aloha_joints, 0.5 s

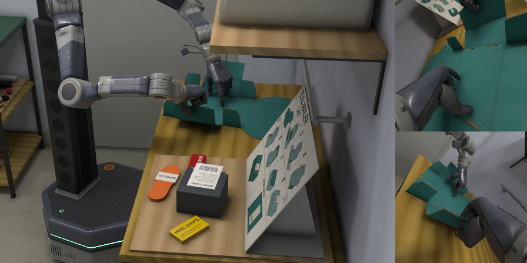R joints 44 43 -49 72 85 -83 -82, 534 -164 79, 20 29 -94, 7 95 31, 0, tips 18 35 105, 19 50 107, 6 44 67, -10 40 59, -21 40 53. L joints 43 55 -93 92 45 -53 17, 506 69 16, 0 0 -100, -79 61 0, 52, tips 15 -1 125, 15 -93 125, 6 -43 74, -10 -41 66, -22 -39 59. Torso joints 551. Base. Camera 1251 -1683 985, -37 78 -50, 90 43 1
[0.749, 0.959, -1.626, 1.606, 0.784, -0.918, 0.290, 0.54, 0.015, -0.001, 0.125, 0.015, -0.093, 0.125, 0.006, -0.043, 0.074, -0.010, -0.041, 0.066, -0.022, -0.039, 0.059, 0.770, 0.752, -0.848, 1.254, 1.477, -1.452, -1.439, 0.00, 0.018, 0.035, 0.105, 0.019, 0.050, 0.107, 0.006, 0.044, 0.067, -0.010, 0.040, 0.059, -0.021, 0.040, 0.053, 0.551, 0.000, 0.000, 0.000]

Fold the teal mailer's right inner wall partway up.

[0.752, 0.945, -1.640, 1.594, 0.771, -0.908, 0.290, 0.52, 0.019, -0.004, 0.125, 0.015, -0.094, 0.125, 0.006, -0.043, 0.075, -0.010, -0.041, 0.065, -0.021, -0.039, 0.059, 0.598, 0.887, -0.972, 1.462, 1.255, -1.416, -1.004, 0.00, 0.019, 0.042, 0.102, 0.021, 0.043, 0.102, 0.006, 0.044, 0.064, -0.010, 0.041, 0.057, -0.021, 0.041, 0.052, 0.550, 0.000, 0.000, 0.000]
